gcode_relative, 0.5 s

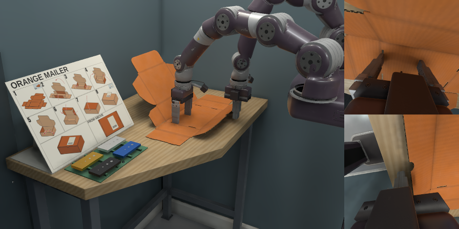R 365 -29 28, 0 0 -100, 100 2 0, 0. L 561 67 15, 1 0 -100, 1 -100 0, 93. Base. Camera -79 1246 582, 46 -80 -39, -86 -51 1

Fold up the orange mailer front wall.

T1 G91 G1 X11.7 Y-1.4 Z-1.2 A0.0 B0.0 C0.0 S0.3
T2 G91 G1 X0.0 Y0.0 Z0.0 A0.0 B0.0 C0.0 S94.0
